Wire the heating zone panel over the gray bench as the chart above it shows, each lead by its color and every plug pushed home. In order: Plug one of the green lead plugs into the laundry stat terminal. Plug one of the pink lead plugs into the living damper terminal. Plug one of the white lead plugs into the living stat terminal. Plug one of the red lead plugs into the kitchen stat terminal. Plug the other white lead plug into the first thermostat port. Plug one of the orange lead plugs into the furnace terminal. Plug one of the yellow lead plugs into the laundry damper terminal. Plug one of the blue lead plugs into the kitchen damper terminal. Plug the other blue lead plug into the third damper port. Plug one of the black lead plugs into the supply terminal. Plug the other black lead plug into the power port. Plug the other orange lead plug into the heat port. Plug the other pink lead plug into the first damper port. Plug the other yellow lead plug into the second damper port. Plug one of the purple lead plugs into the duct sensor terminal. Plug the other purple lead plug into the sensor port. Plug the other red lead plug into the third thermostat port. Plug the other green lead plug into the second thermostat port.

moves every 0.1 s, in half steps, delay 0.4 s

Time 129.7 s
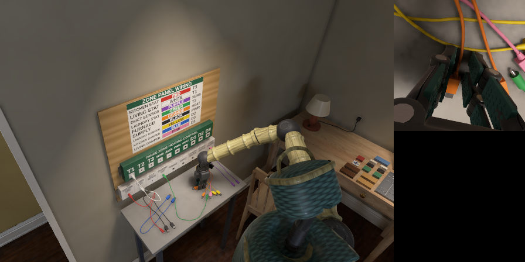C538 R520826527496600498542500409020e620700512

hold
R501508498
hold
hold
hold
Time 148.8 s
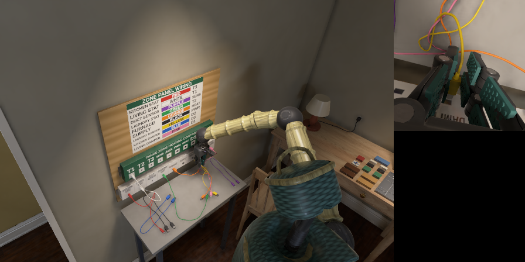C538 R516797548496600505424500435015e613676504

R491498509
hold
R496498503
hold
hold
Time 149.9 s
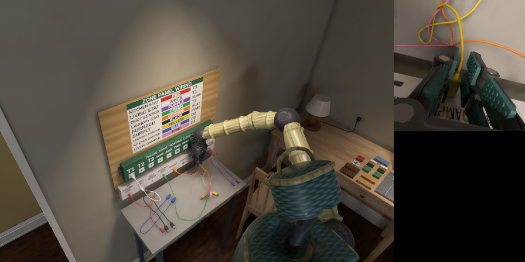C538 R513797551495600506423500436015e610678505

R494500508
R494500508
hold
hold
R496500503501500503510
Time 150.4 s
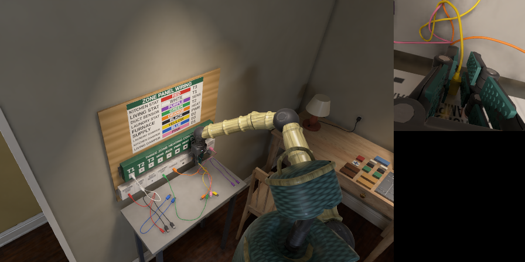C538 R512797552495600507423500436015e609679505

R500500500501500503513
R502502496
R503496495
R507478490
R514464482500502500504
R518458465500504500500
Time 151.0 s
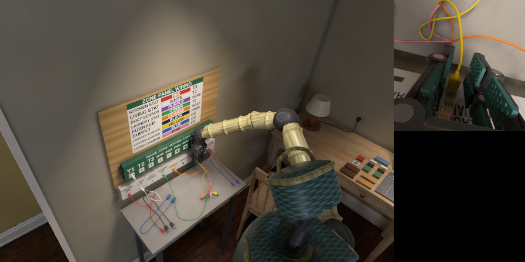C538 R512797553494600507423500436028e610679505

R519458447500508500500e525450482
R516462422500516500500e518440473
R510472402500526500500e500430462
R489496391500540500500e464436456
R468518389498552499500
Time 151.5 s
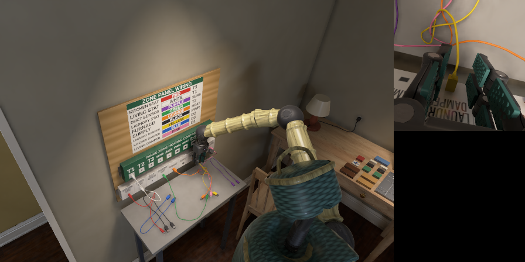C538 R515791548494600507422500437032e613672502

R452536394498556499500
R445542402497558501500
R443544402499560502500e382484445
R442546407500560500500
R441550406499560502500
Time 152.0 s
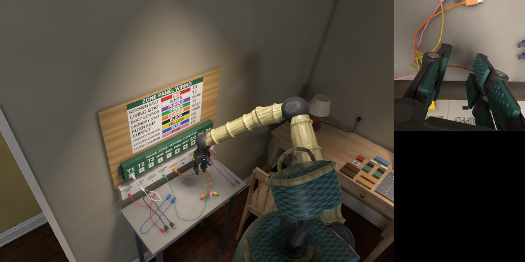C538 R515787522496599509407500464032e607655492

R437550413499558502500
R430558430500552500500e392532448
R423566453500542500500e421566491
R421564491499528502500e462592539
R425554527499514502500e491604565
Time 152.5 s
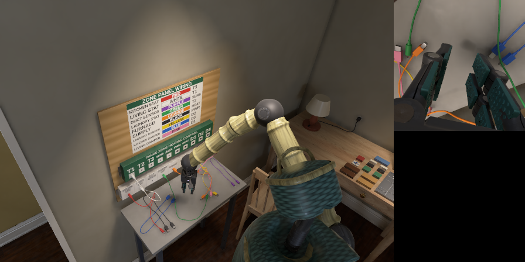C538 R499800496501600510402499520032e574650475

R434536549499506502500e497592555
R444522556e491568531
R453508548e489548517
R467504537
R485502524
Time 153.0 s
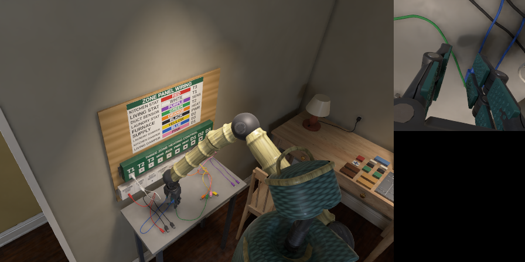C538 R479816488505600509414499551032e556669476

hold
R500498500
hold
hold
R502500501500500500490
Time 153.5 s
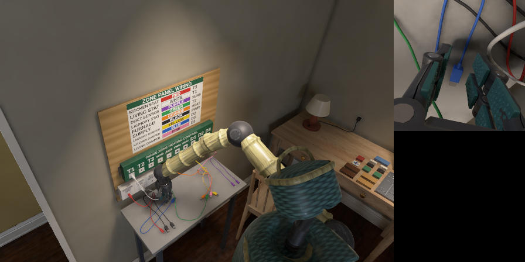C538 R468820499504600508415499552032e554682481

R498504499497502501500
R496508498496504503500
R496510500
R497510501
R500510500
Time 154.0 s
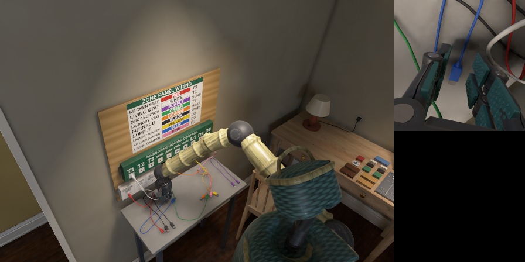C538 R468820499504600509414499552029e554682481

R500510500
R500510500
R500510500
R500510500
R500510500
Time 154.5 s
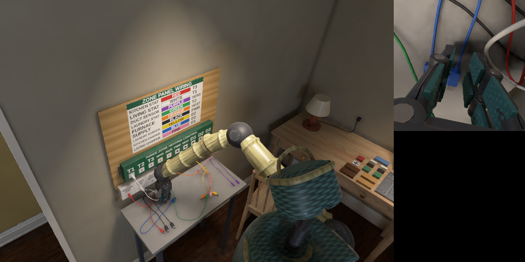C538 R467822499503600507415499553022e554684482

R501510498
R501510498
R498512499
R500500500
hold
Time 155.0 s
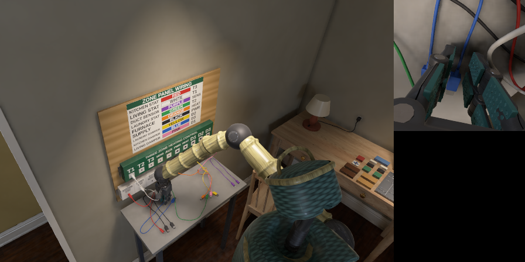C538 R467825499503600507415499553022e553686482

hold
hold
hold
hold
R500500500500500500478
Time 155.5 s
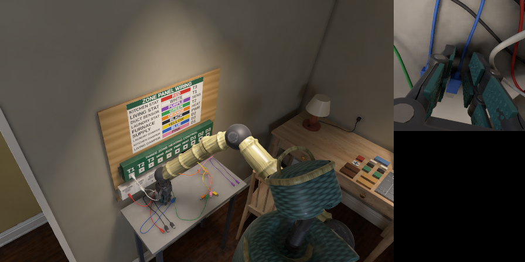C538 R467826499503600507415499553022e552687482

R498500499
hold
hold
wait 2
R502480488
R503460472
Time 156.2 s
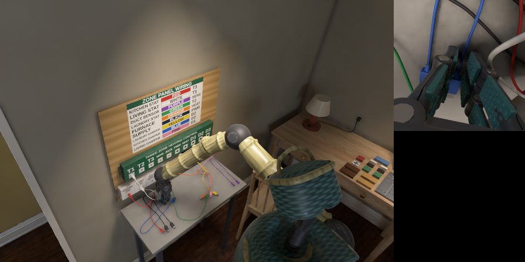C538 R467826499503600507415499553015e552687482

R511442456
R521434443498500499500e519432481
R526418441e529422479
R527406444498502499500e535416475
R523392460498504499500e542418479
R516384474498504499500e548424482
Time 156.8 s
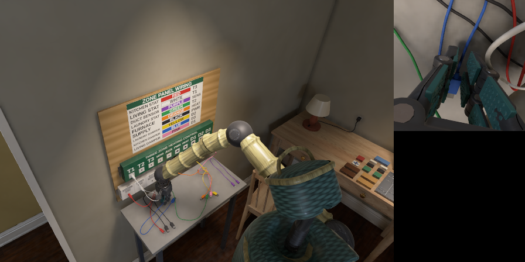C538 R468819493503600507415498553015e553678478

R512382486498504499500e551430484
R511382492498506499500e551436484
R510378494498506499500e551440484
R509380491499504497500e550444481
R508380493499506497500e548448477
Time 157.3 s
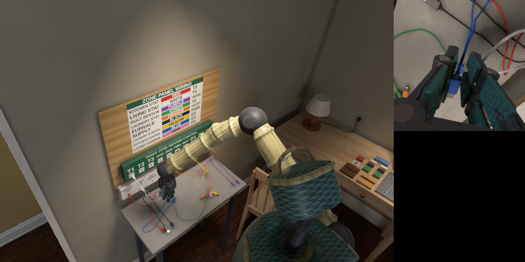C538 R474793481502600507417498555015e563655472

R506378492498506499500e546450477
R502378492498504499500e542454476
R499378493498506499500e535460476
R492380494498506499500e529466475
R489380494500506500500e521468473
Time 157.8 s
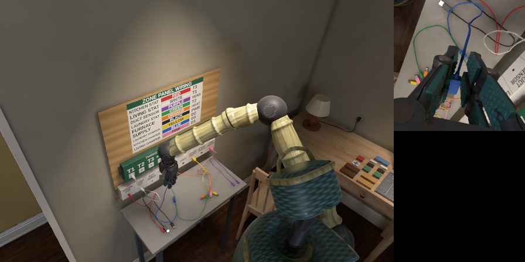C538 R477760478503600507419499559015e577638466

R486380493e515470472
R484380492500504500500e509476471
R483380493498506499500e504480471
R482380495498506499500e499482472
R482382495500506500500e492482471
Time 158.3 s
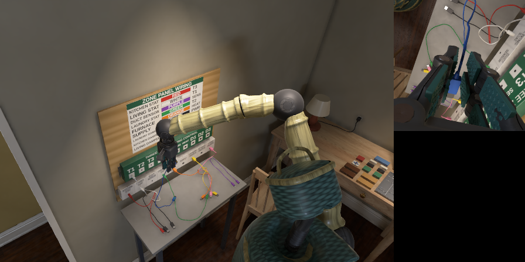C538 R476728476503600506423499563015e586627459

R483384493501506498500e489484469
R484386492500504500500e485488472
R483398493500504500500e483492473
R488424498e483496480
R492448498500502500500e487498486
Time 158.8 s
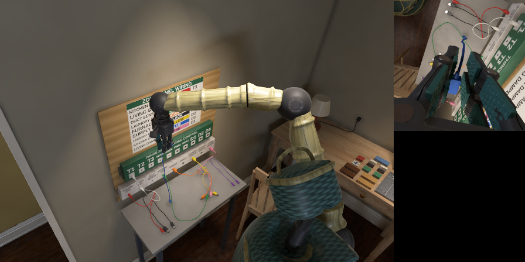C538 R472695475504600505426499567015e587621450

R496474498e492500494
hold
hold
hold
hold
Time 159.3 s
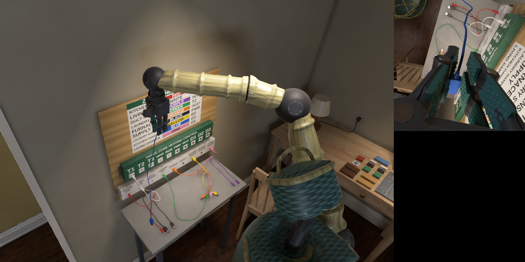C538 R468671473504600505428499569015e583619444

hold
hold
hold
hold
hold
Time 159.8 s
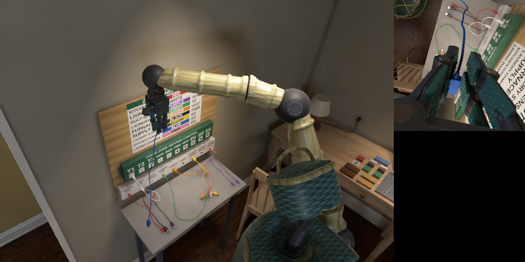C538 R468670473504600505428499569015e583619444

hold
hold
hold
hold
hold
